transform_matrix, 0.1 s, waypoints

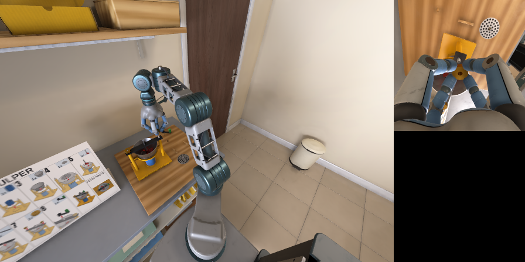R 532 -112 245, 0 0 -100, -84 54 0, 24, tips 0 -19 157, 21 0 157, 0 23 157, -22 0 157. Base. Camera 0 104 701, 54 -52 -66, -70 -72 0
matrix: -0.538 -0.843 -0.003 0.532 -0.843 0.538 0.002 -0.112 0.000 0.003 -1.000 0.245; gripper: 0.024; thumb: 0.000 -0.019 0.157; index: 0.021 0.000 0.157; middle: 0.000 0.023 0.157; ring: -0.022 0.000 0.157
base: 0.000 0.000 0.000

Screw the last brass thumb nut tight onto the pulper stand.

matrix: -0.541 -0.841 -0.003 0.533 -0.841 0.541 0.002 -0.112 0.000 0.004 -1.000 0.239; gripper: 0.009; thumb: 0.000 -0.011 0.154; index: 0.009 0.001 0.152; middle: 0.000 0.011 0.152; ring: -0.011 0.001 0.152
